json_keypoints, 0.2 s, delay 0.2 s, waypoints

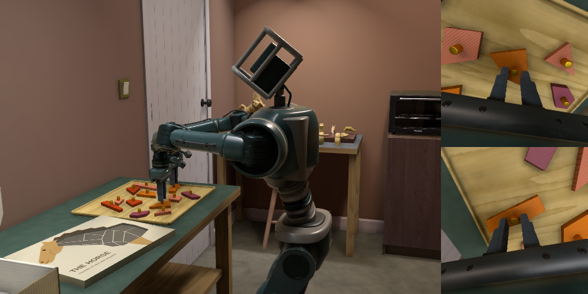R 573 -295 44, 0 0 -100, 0 100 0, 22. L 517 -66 46, 1 1 -100, -10 99 1, 22. Base. Camera -338 1607 616, 33 -92 -20, -94 -34 -2
{"right": {"points": [572.0, -294.8, 164.0, 572.5, -315.5, 44.0, 572.6, -273.7, 44.1]}, "left": {"points": [516.4, -66.4, 166.1, 514.9, -44.9, 46.2, 519.1, -86.4, 46.0]}, "base": [0.0, 0.0, 0.000]}

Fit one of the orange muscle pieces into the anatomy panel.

{"right": {"points": [572.5, -294.2, 152.0, 572.5, -315.1, 32.0, 572.6, -273.3, 32.0]}, "left": {"points": [516.6, -65.8, 152.3, 515.0, -44.6, 32.4, 518.9, -86.1, 32.3]}}
